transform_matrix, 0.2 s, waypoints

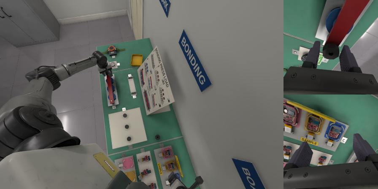R 160 -264 117, 18 -6 -98, -7 -100 5, 94. L 392 567 74, 1 0 -100, -92 39 -1, 46. Base. Head 41 69. Camera 202 37 846, 27 24 -93, 65 -76 0
right matrix: 0.982 -0.068 0.176 0.160 -0.057 -0.996 -0.062 -0.264 0.179 0.051 -0.982 0.117; gripper: 0.094
left matrix: -0.388 -0.922 0.006 0.392 -0.922 0.388 -0.004 0.567 0.001 -0.007 -1.000 0.074; gripper: 0.046
base: 0.000 0.000 0.000
head: 0.713 1.199

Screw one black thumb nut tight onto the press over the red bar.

left matrix: 0.094 -0.996 0.000 0.392 -0.996 -0.094 -0.008 0.567 0.008 0.000 -1.000 0.074
